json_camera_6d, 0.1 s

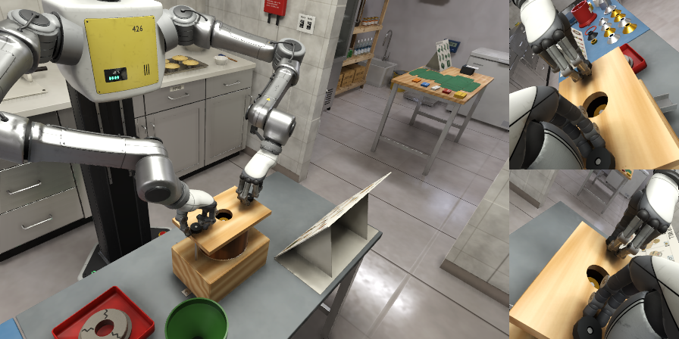R -154 151 848, -9 83 54, 73 -32 61, 34, tips 14 25 134, 26 76 136, 7 75 135, -11 44 71. L -15 79 980, -9 82 57, 54 -44 72, 33, tips 15 -26 134, 26 -75 135, 7 -76 136, -11 -43 68. Base. Camera 865, 10 -83 -56
{"right": {"position": [-0.154, 0.151, 0.848], "rotation": [-0.682, -0.451, 0.577, 0.726, -0.316, 0.611], "gripper": 0.034, "thumb": [0.014, 0.025, 0.134], "index": [0.026, 0.076, 0.136], "middle": [0.007, 0.075, 0.135], "ring": [-0.011, 0.044, 0.071]}, "left": {"position": [-0.015, 0.079, 0.980], "rotation": [-0.839, -0.372, 0.397, 0.535, -0.441, 0.721], "gripper": 0.033, "thumb": [0.015, -0.026, 0.134], "index": [0.026, -0.075, 0.135], "middle": [0.007, -0.076, 0.136], "ring": [-0.011, -0.043, 0.068]}, "base": [0.000, 0.000, 0.000]}

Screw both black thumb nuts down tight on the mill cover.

{"right": {"position": [-0.154, 0.150, 0.849], "rotation": [-0.906, -0.307, 0.291, 0.410, -0.471, 0.781], "gripper": 0.034, "thumb": [0.014, 0.025, 0.134], "index": [0.026, 0.076, 0.136], "middle": [0.007, 0.076, 0.136], "ring": [-0.011, 0.044, 0.071]}, "left": {"position": [-0.019, 0.078, 0.980], "rotation": [-0.979, -0.181, 0.097, 0.181, -0.539, 0.823], "gripper": 0.033, "thumb": [0.015, -0.026, 0.134], "index": [0.026, -0.074, 0.135], "middle": [0.007, -0.075, 0.136], "ring": [-0.011, -0.043, 0.071]}, "base": [0.000, 0.000, 0.000]}
